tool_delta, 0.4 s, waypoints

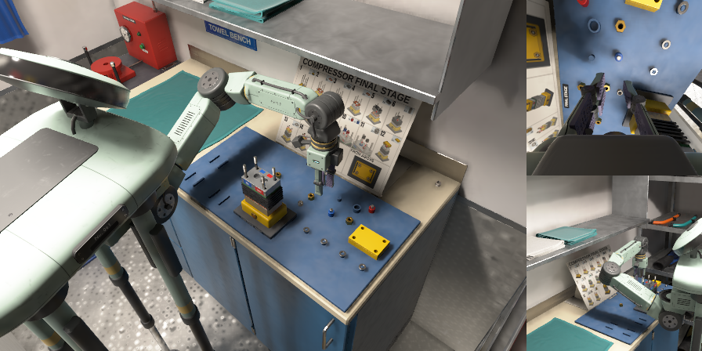R 93 800 764, 0 100 0, -53 0 -85, 30. Base. Camera 912, -6 70 71, 100 9 0

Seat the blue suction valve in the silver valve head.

R533511518500500495500 B500500500
